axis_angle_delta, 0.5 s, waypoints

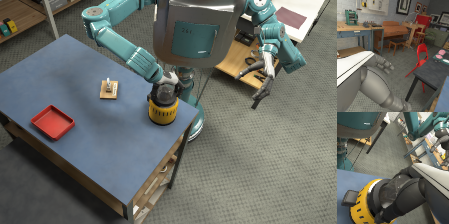R 500 -129 130, 1 -1 -100, -37 93 -2, 79, tips 15 -1 126, 21 93 126, 4 94 125. L 503 157 213, 39 -66 -64, -86 -50 0, 84, tips 15 3 124, 21 -97 125, 4 -96 125. Base. Camera 1117 -178 851, -60 7 -80, -2 99 10

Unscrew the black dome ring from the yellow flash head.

right position: 0.2 -0.2 0.0; rotation: -0.01 -0.01 1.00 41.3; gripper: 6.4; thumb: -0.1 2.5 0.1; index: -0.1 -2.3 0.0; middle: 0.0 -1.1 -0.1
left position: 0.0 0.0 0.0; rotation: -0.98 -0.02 -0.20 0.2; gripper: 8.4; thumb: 0.0 0.0 0.0; index: 0.0 0.0 -0.1; middle: 0.0 0.0 0.0
base: 0.0 0.0 0.0
